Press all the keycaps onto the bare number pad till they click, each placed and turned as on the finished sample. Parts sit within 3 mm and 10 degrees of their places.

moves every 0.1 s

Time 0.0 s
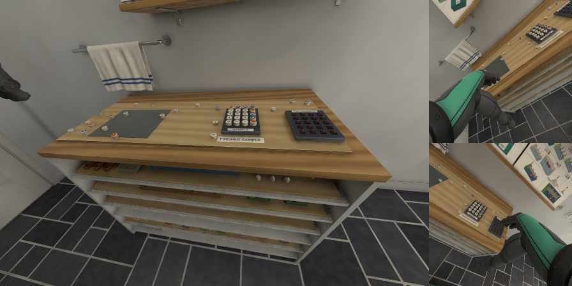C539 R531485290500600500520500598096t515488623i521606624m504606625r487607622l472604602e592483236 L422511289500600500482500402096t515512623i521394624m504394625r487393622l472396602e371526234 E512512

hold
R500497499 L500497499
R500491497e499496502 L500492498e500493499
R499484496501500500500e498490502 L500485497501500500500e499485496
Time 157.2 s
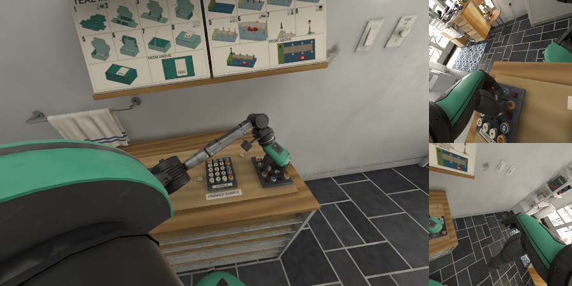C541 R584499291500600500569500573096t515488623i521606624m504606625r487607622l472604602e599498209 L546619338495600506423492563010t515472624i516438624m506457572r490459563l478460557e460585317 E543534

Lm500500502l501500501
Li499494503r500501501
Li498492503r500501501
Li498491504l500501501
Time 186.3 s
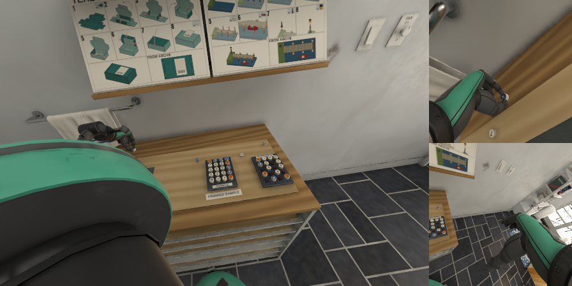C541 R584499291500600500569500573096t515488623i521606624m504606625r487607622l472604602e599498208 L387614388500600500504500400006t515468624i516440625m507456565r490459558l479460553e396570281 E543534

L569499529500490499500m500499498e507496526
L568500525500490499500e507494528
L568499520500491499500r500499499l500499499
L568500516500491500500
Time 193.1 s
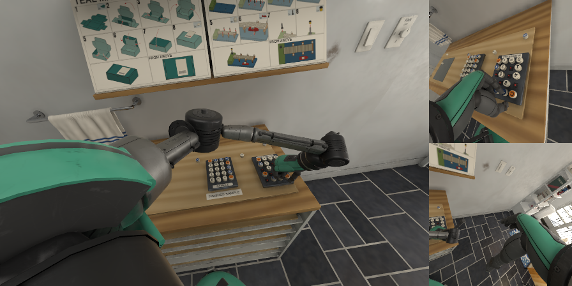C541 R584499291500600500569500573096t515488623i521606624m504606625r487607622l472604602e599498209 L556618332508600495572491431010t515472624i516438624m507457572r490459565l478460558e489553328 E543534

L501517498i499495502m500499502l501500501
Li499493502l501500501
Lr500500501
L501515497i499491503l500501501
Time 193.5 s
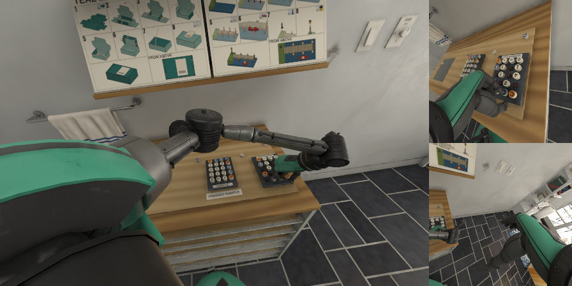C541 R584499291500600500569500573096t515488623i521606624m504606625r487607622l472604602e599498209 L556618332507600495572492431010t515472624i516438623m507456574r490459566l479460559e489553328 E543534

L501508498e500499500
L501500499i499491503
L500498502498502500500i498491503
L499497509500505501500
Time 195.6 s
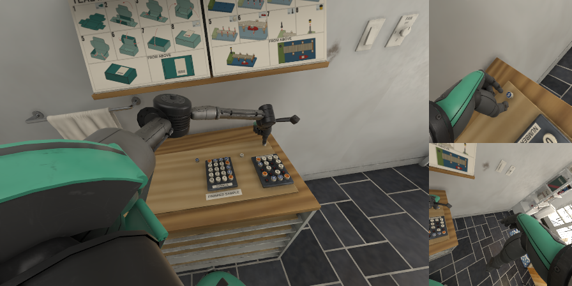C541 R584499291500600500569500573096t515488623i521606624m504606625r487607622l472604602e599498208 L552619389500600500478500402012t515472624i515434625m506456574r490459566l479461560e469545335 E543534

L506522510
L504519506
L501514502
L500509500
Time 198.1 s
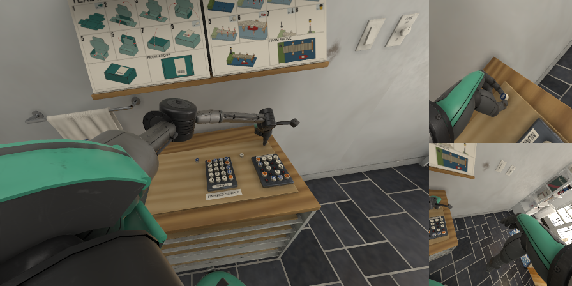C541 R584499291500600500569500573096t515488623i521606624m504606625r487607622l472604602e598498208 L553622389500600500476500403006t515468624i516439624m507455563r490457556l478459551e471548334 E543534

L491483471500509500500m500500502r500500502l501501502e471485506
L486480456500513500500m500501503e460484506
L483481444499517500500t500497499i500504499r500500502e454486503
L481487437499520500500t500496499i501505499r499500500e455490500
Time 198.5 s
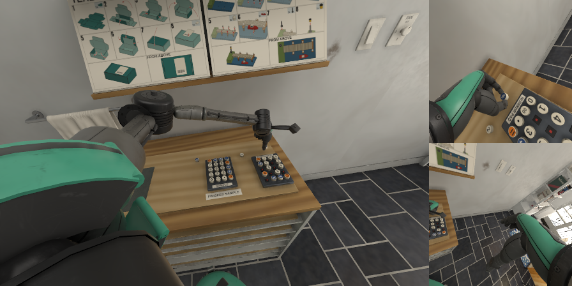C541 R584499291500600500569500573096t515488623i521606624m504606625r487607622l472604602e598498208 L548614371501600501458501409006t515468624i516438625m507456566r490458559l479460553e457542336 E543534

L480493436499520500500t500494498i501506498m500499499
L481500440499518501500t500493498i501507498m500499498r500499498l500499499
L484503449499516501500t500492498i501507498
L489504463499512500500i501508498m500500498r500499498l500499498
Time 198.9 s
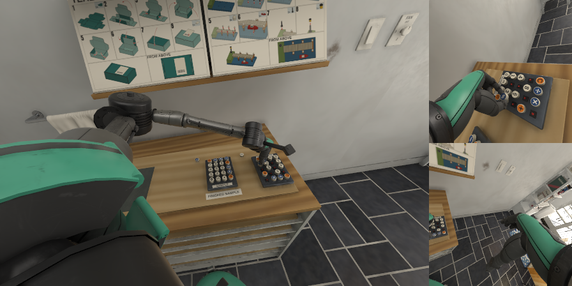C541 R584499291500600500569500573096t515488623i521606624m504606625r487607622l472604602e598498208 L540614349500600501438501422006t515468624i516439624m507455564r490457557l478459552e443541334 E543534

L494503479499507500500t501492498
L497502490499503500500i501509498
Lt501495499i501505499
Lt500497499i500503499m500500501r500501501l501500501
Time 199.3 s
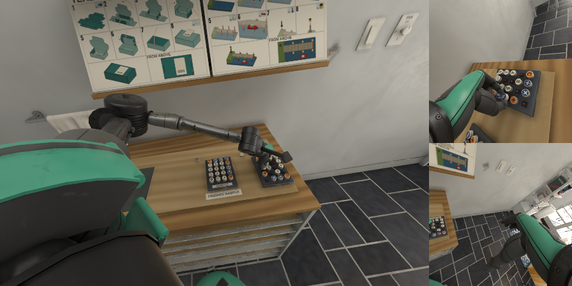C541 R584499291500600500569500573096t515488623i521606624m504606625r487607622l472604602e598498208 L539615345500600500435500424006t515468624i516439625m507455563r490457556l478458551e440541334 E543534

Lm500500503r500501502l501501502
hold
Lm499500503r500501502l500501502
hold
hold
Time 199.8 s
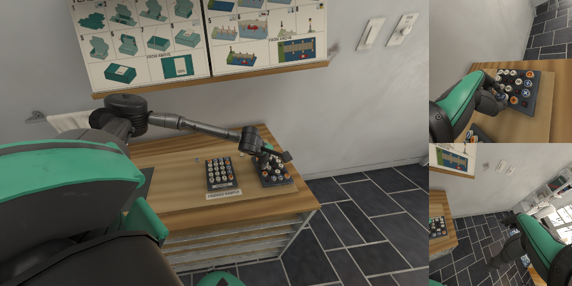C541 R584499291500600500569500573096t515488623i521606624m504606625r487607622l472604602e598498208 L539615345500600500435500424006t514468624i515439625m506456566r490459559l478460554e440541334 E543534

L500504504500499500500
L500508507500498500500
L500511506500498500500
L500511503500498500500
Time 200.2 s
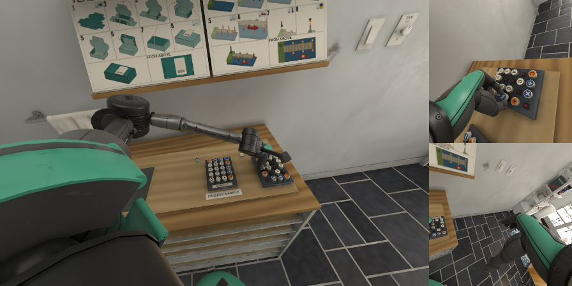C541 R584499291500600500569500573096t515488623i521606624m504606625r487607622l472604602e598498208 L539618348500600500437500423006t514468624i515438625m506456567r490459559l478460554e441542334 E543534

L499510501
L500507500e504498501
L499504500e503499500
Le501499500
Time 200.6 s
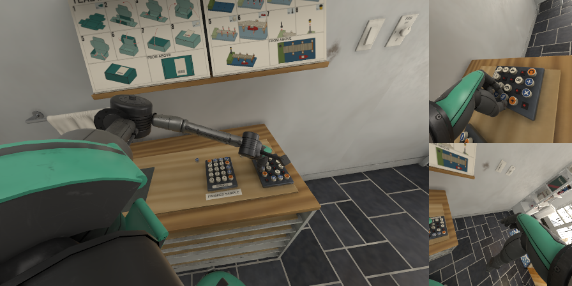C541 R584499291500600500569500573096t515488623i521606624m504606625r487607622l472604602e599498208 L539620348500600500437500422007t514469624i516439624m506456567r490459559l478460554e442543334 E543534

Lt501495499i501504499
Lt501494499i501505499m500500499r500499499l500500499
Lt501492498i501506498m500500498r500499498l500499499
L500501500t501491498i501507498m500500497l500499498
Lt501490498i501508498m500499498r500499498
Lm500499498
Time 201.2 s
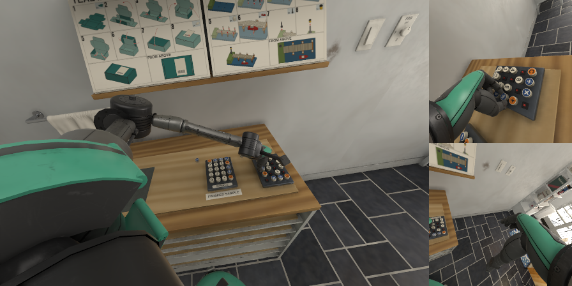C541 R584499291500600500569500573096t515488623i521606624m504606625r487607622l472604602e599498208 L539620348500600500437500422006t514468624i516440624m506455564r490457557l478459552e442543334 E543534

hold
L500500500t501495499i500504499
Lt500500499i500500499m500501501r500500501
L500499500t500501500i500499500
Lt500502500i500498500
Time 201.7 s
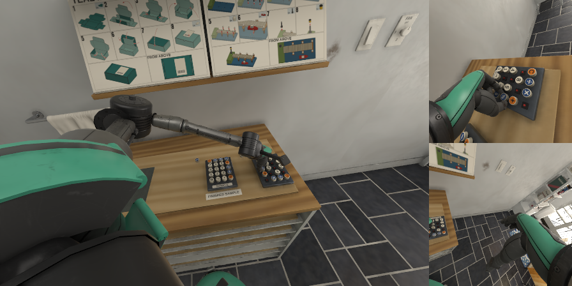C541 R584499291500600500569500573096t515488623i521606624m504606625r487607622l472604602e598498208 L539620348500600500437500422008t514470624i516439624m506456564r490457557l478459552e442543334 E543534

L500496500t500502500i500498500
L500491500i500498500
L499488499499500501500i500498500
L496489496496500503500t501502500m500500502r500501501l500500501
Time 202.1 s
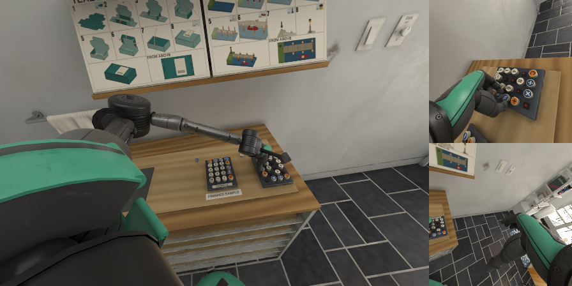C541 R584499291500600500569500573096t515488623i521606624m504606625r487607622l472604602e598498208 L539618348500600500437500422010t514472624i516437624m506456564r490457558l478459552e442542334 E543534

L494492494495500505500i499498500m500502504r500500503
L494496493495500504500i499498501m500501507r500502505l501502505
L495501494496500503500i499498501m500500505r500501504l501501503
L497507496m500500503
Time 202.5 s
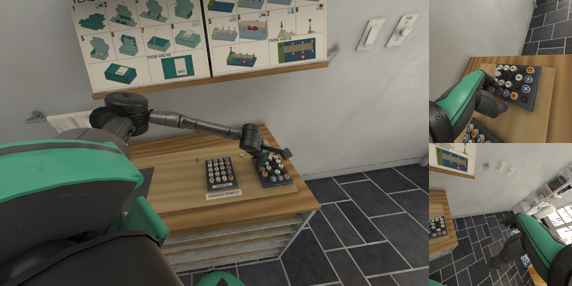C541 R584499291500600500569500573096t515488623i521606624m504606625r487607622l472604602e598498208 L537616345495600493437491423013t515473624i515434625m506457570r490459562l479460555e441540334 E543534

L499512499i500499500m500500502r500500502l500500502
L500517500m500500502
L499518499m500500502r500500502
L497517497m500500502l500500502
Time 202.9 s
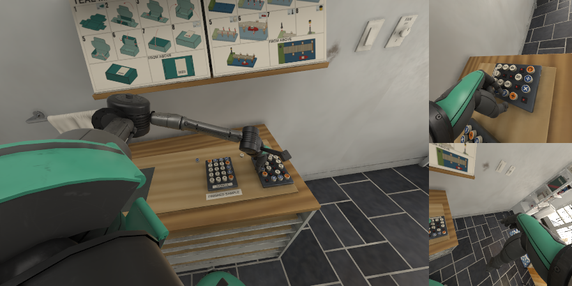C541 R584499291500600500569500573096t515488623i521606624m504606625r487607622l472604602e599498208 L538618346496600494437493422011t515473624i516438623m506457572r490459564l478460557e442542335 E543534

Li499494502m500499502r500501501
L497516496i499493503r500501501
Li499492503
L497515496i499493503r500500501l501501501
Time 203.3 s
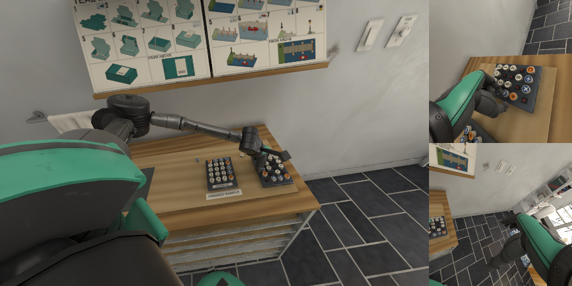C541 R584499291500600500569500573096t515488623i521606624m504606625r487607622l472604602e599498208 L538618346497600495438494422011t515473624i516438624m506457574r490460565l478460559e442542335 E543534

L497507496t501496499i500497501
L497500496t501492498i500502500m500500498r500500498l501500498
L497498498498498502500t501489498i501506499m500500497r500500497
L496496502500495501500m500500497
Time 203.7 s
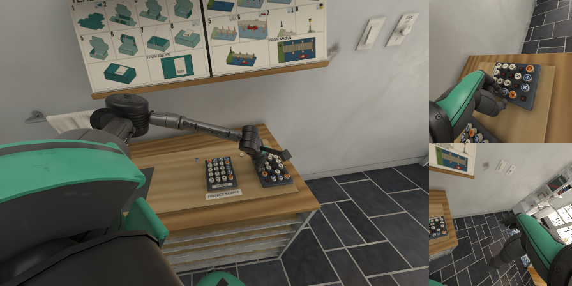C541 R584499291500600500569500573096t515488623i521606624m504606625r487607622l472604602e598498208 L536617345495600493438491422004t516466623i516439624m506456572r490460564l479461558e441541334 E543534

L493493508502485499500t499506502i499494502m500500502r500500502l500500502e500496500
L489490513504475498500i499492502m500500502r500500502l500500502e502495501
L486491519505465498500m500500502r500500502
L484493523505458499500m500500501
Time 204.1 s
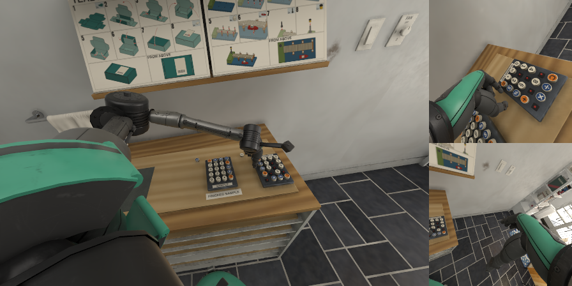C541 R584499291500600500569500573096t515488623i521606624m504606625r487607622l472604602e599498208 L532614351499600497472497404011t515472624i515434625m507456573r490460566l479461559e441540334 E543534

L483495526504454500500
L482498526503453501500
L482502526501453501500e526505503
L483504525501454501500e526505502
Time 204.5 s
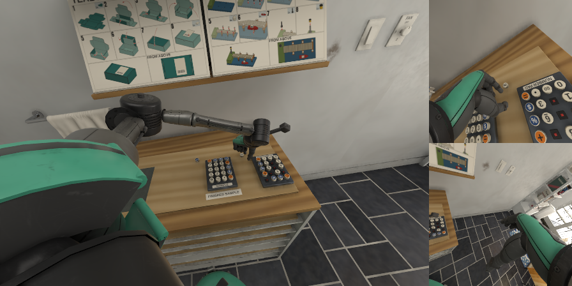C541 R584499291500600500569500573096t515488623i521606624m504606625r487607622l472604602e598498208 L525614362501600500535499406012t515472625i515434625m507456574r490460566l479460559e449543335 E543534

L485507523500459501500e523506501
L487508518500467501500e518509500
L492506512500478500500e512506500
L496503506500488500500
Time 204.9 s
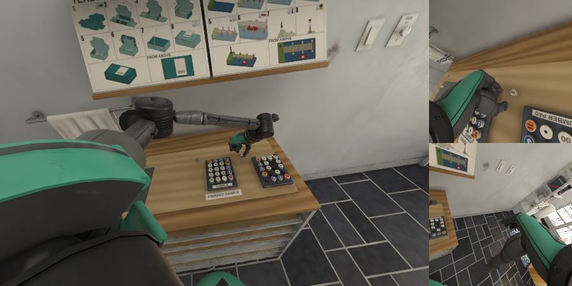C541 R584499291500600500569500573096t515488623i521606624m504606625r487607622l472604602e598498208 L521616368501600500570499428012t515472625i515434625m507456574r490460566l479460559e456545335 E543534

L498501502
hold
hold
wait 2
L501503504
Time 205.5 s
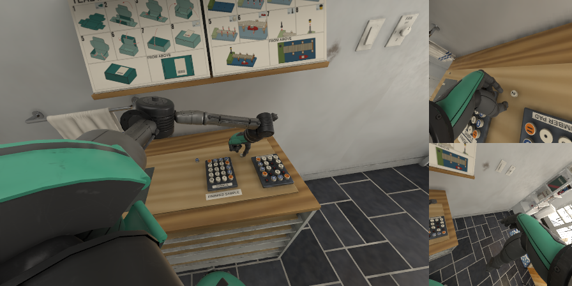C541 R584499291500600500569500573096t515488623i521606624m504606625r487607622l472604602e598498208 L520617368500600500571500429012t515472625i515434625m507456574r490460566l479460559e457545335 E543534

L503506508501501500500
L504510511
L503513512500501500500
L501516508500501500500
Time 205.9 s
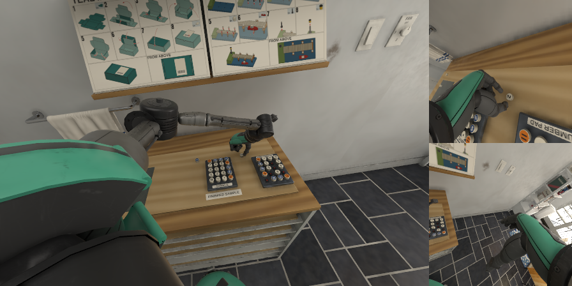C541 R584499291500600500569500573096t515488623i521606624m504606625r487607622l472604602e599498208 L521619372500600500570500429012t515472625i515434625m507456574r490460566l479460559e459547335 E543534

L501517503500501500500
L500514500
L500509500
L500504500
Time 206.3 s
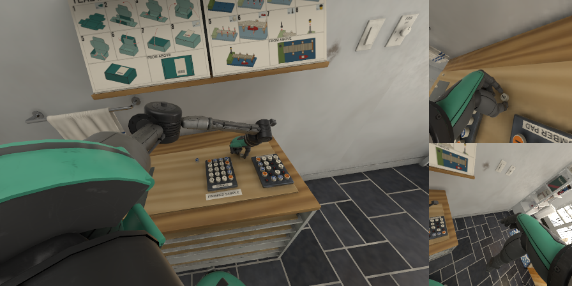C541 R584499291500600500569500573096t515488623i521606624m504606625r487607622l472604602e599498208 L522626373500600500570500428012t514472625i515434625m507456574r490460566l479460559e461549335 E543534

hold
Lt501501500
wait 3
L501502500t501497500i500502500
L502500500t501495500i500504500
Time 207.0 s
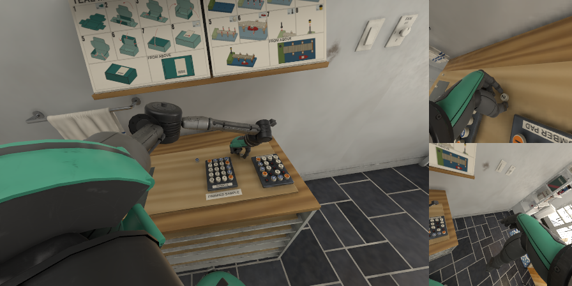C541 R584499291500600500569500573096t515488623i521606624m504606625r487607622l472604602e599498208 L522626373500600500570500428012t514472624i515434625m507456574r490460566l479460559e461549335 E543534

L502501500
L502500500t500495500i500506500
L501496499t500496500i501506500
L501490499t500496500i501507500
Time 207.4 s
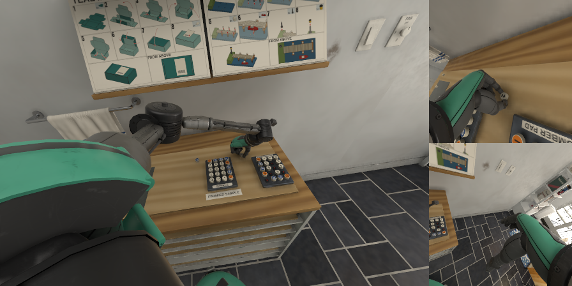C541 R584499291500600500569500573096t515488623i521606624m504606625r487607622l472604602e599498208 L522625373500600500570500428006t515467625i515437626m507456574r490460566l479460559e461549335 E543534

L500482500i501504499
L500479500t501492497i501508497m500500498r500500498l500500499e496489502
L501484499500502500500t501488496i501511496m500500497r500500497l500500497
L504490497500506500500m500500497
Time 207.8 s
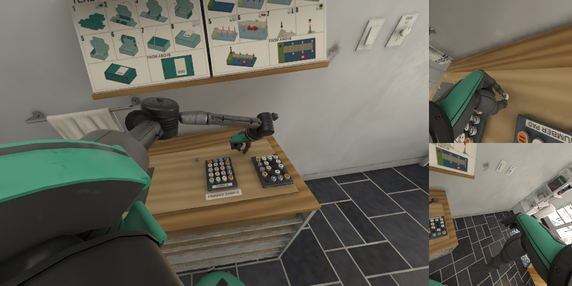C541 R584499291500600500569500573096t515488623i521606624m504606625r487607622l472604602e599498208 L522618373500600500569500428004t515467624i515439626m507456572r490460564l479460558e460546335 E543534

L511492493500515500500t501488496i502511496m500500497r500500497
L518490489500525500500m500500497r500500497l501499498
L525489484500536500500t501489497m500500497l501499498
L529490481500543500500m500500497r500500497l501499498e489490501
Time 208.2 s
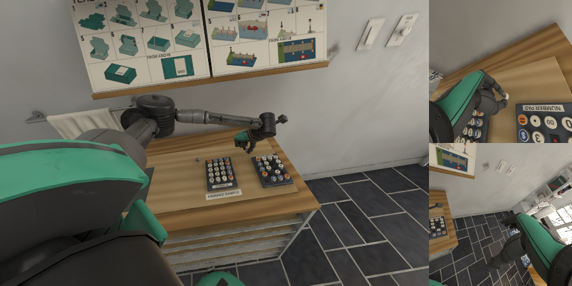C541 R584499291500600500569500573096t515488623i521606624m504606625r487607622l472604602e598498208 L529615369500600500543500410004t515466624i516439625m507456569r491460561l479460555e457544335 E543534

L532493480500546500500m500500497l500500498e489490501
L533497480500547500500i501511497m500500497r499499497l500500498e490493500
L533501479499547499500e491497500
L532502480499546499500t502488496m500500497l500499498
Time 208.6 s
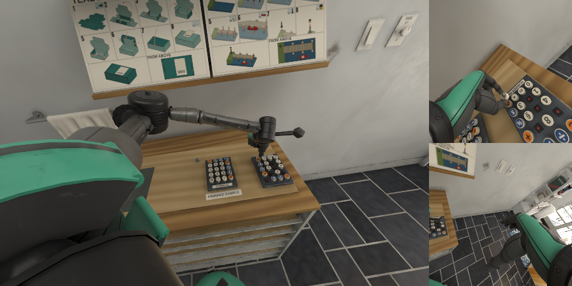C541 R584499291500600500569500573096t515488623i521606624m504606625r487607622l472604602e598498208 L542613361500600500480500402004t515466624i515439625m507456565r490459558l479459553e454541336 E543534

L527504482500540499500
L523504486500533499500m500499498r500499499l500499499
L515504491500522499500
L508502495500512499500
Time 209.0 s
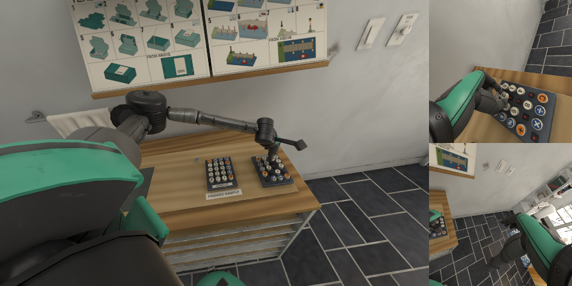C541 R584499291500600500569500573096t515488623i521606624m504606625r487607622l472604602e598497208 L551614355500600500438500422004t516466624i515438626m507455563r490458557l478458551e453541336 E543534

Lt501489497r500499499
hold
hold
L500500500
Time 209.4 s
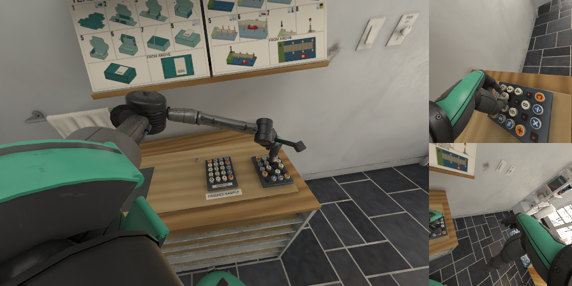C541 R584499291500600500569500573096t515488623i521606624m504606625r487607622l472604602e598498208 L552615354500600500435500424005t516466624i515438626m507455563r490458556l478458551e453541336 E543534

hold
hold
L499503501500502500500
L498507502500503500500
L497511502500503500500
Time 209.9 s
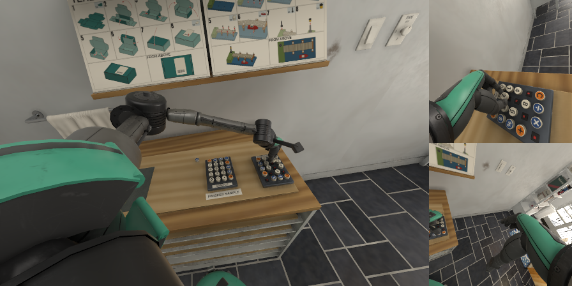C541 R584499291500600500569500573096t515488623i521606624m504606625r487607622l472604602e598498208 L551616355500600500434500425005t516466624i515438626m507455563r490458556l478458551e452542336 E543534

L498512501
L499510500
L499510500
Le503500500
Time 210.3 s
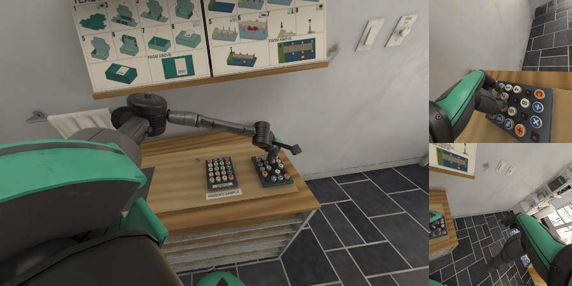C541 R584499291500600500569500573096t515488623i521606624m504606625r487607622l472604602e599498209 L552618355501600501432501426004t514466624i515438626m507455563r490458556l478458551e453543336 E543534

L499510501
Lt502490497i502513496r500499500
hold
hold
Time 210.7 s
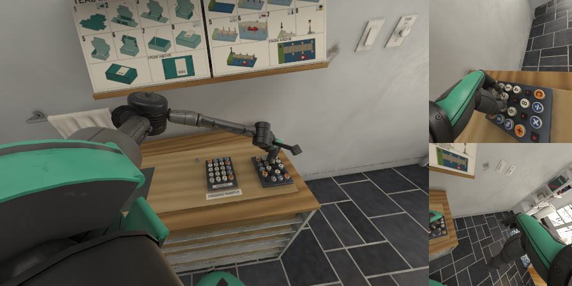C541 R584499291500600500569500573096t515488623i521606624m504606625r487607622l472604602e599498208 L552618355500600501432501426004t514466624i515438626m507455563r490457556l478458551e453542336 E543534

L498507501
L498504501
L498503499
L498503497
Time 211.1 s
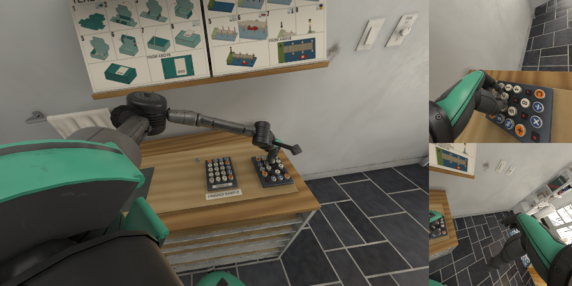C541 R584499291500600500569500573096t515488623i521606624m504606625r487607622l472604602e599498208 L551618355500600500433500426004t515466624i515438626m507455563r490457556l478458551e453542336 E543534

L498504497
L498506498
L499508498
L499510499
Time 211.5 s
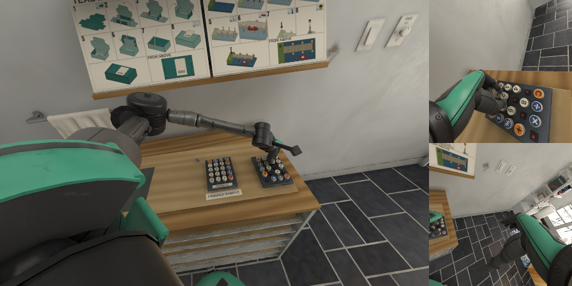C541 R584499291500600500569500573096t515488623i521606624m504606625r487607622l472604602e599498208 L552618355501600501433501426004t513465623i515438626m507455563r490457556l478458551e453542336 E543534

L498510499
L498510499499500501500
hold
hold
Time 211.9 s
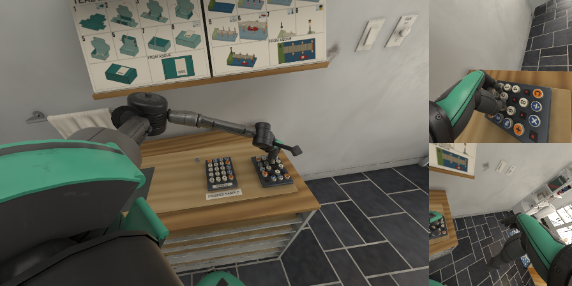C541 R584499291500600500569500573096t515488623i521606624m504606625r487607622l472604602e599498208 L552618355500600500432500426003t513464623i515437626m507455563r490457556l478458551e453543336 E543534

hold
L498506500
L498503500
L498502499
L498502497
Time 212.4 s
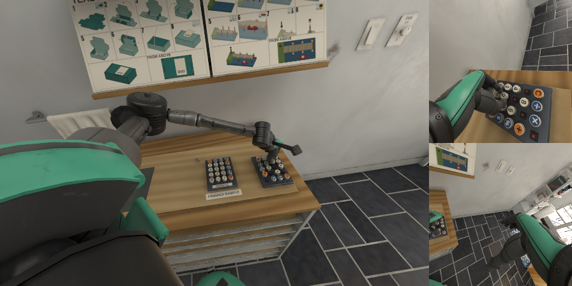C541 R584499291500600500569500573096t515488623i521606624m504606625r487607622l472604602e598498208 L551618354500600500432500426003t514464623i515437626m507455563r490457556l478458551e452542335 E543534

L498504497
L498506497
L498508498
L498509499
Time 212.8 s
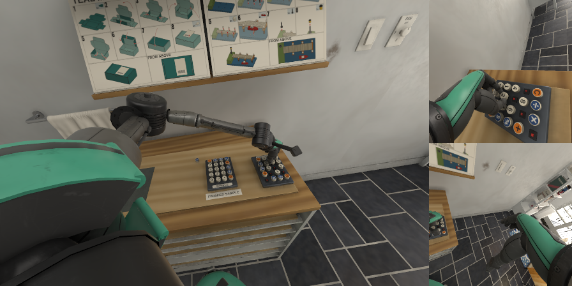C541 R584499291500600500569500573096t515488623i521606624m504606625r487607622l472604602e599498208 L551618354500600500432500426003t514464623i515437626m507455563r490457556l478458551e452543336 E543534

L498509499t503493499
hold
hold
hold
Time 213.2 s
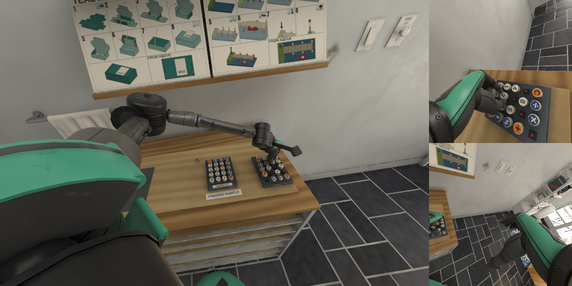C541 R584499291500600500569500573096t515488623i521606624m504606625r487607622l472604602e599498208 L551618354500600500432500426003t513464624i515437626m507455563r490457556l478458551e452543336 E543534

L498510499
hold
hold
L498507499t503495499i502511497
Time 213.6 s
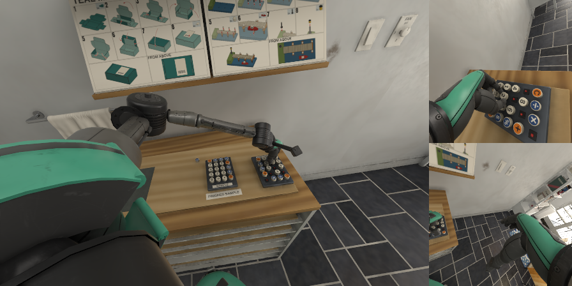C541 R584499291500600500569500573096t515488623i521606624m504606625r487607622l472604602e599498208 L551618354500600500432500426003t513464624i515437626m507455563r490457556l478458551e453543336 E543534

L497504499t501498499i501504499
L498503499t500501500i500499500
L498502499t500502500
L499498499t500503501i500500499
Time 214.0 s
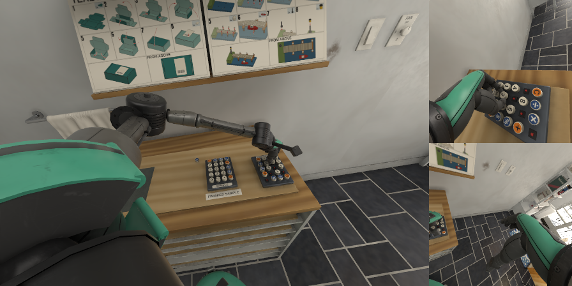C541 R584499291500600500569500573096t515488623i521606624m504606625r487607622l472604602e598498208 L551618354500600500432500426004t513463623i515434626m507455563r490457556l478458551e452542335 E543534

L498493499t500505501i500499500
L497490498498500502500t500506501i500497500
L496490496495500504500m500500501
L495494494494500505500t501504500i500500499m500501505r500500503l500500503
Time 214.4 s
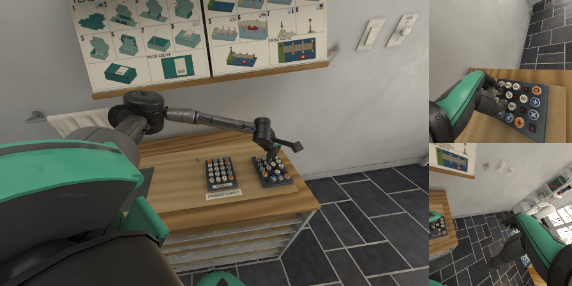C541 R584499291500600500569500573096t515488623i521606624m504606625r487607622l472604602e598498208 L549615352496600496433494426012t513470624i515431626m507455563r490457556l478458551e451541336 E543534

L495498494495500504500m500502507r500501504l501502505
L496504496t501502500i500502499m499502508r500504505l500501503
L498509498i500501500m499500505r500502505l500502504e503500500
L499515500m500499504r500500504l500501504
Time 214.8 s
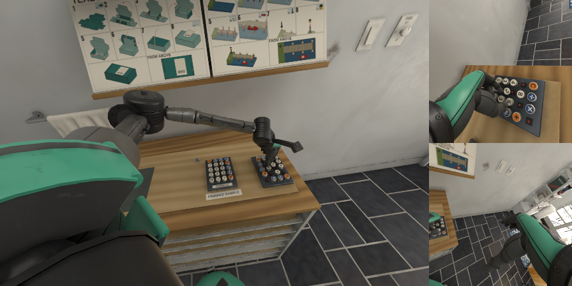C541 R584499291500600500569500573096t515488623i521606624m504606625r487607622l472604602e599498208 L548617351494600493433490427012t514472624i515433625m506457572r490460563l478460557e452541336 E543534

L500516500m500500502r500499503l501501503
L499513500m500500502r500500502
Lt501499500i500501500l500500501
Lr500501501l500500501
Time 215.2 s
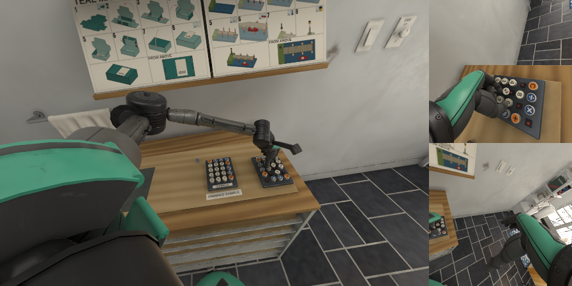C541 R584499291500600500569500573096t515488623i521606624m504606625r487607622l472604602e599498208 L549619352494600493433491427013t514473624i515433626m506457574r490459565l479461559e453542336 E543534

hold
Lt502499501
L499506499
L499501499
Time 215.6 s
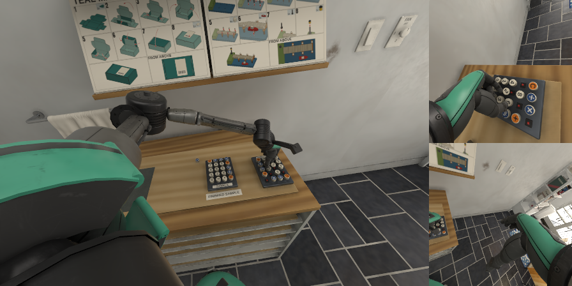C541 R584499291500600500569500573096t515488623i521606624m504606625r487607622l472604602e599498208 L548619351493599492433490427013t514472624i515433626m506457574r490460566l479461560e453542336 E543534

L499495499i499502500
L499489499t502500500
L499485502502500499500
L497486506503500497500t499501500i500500499
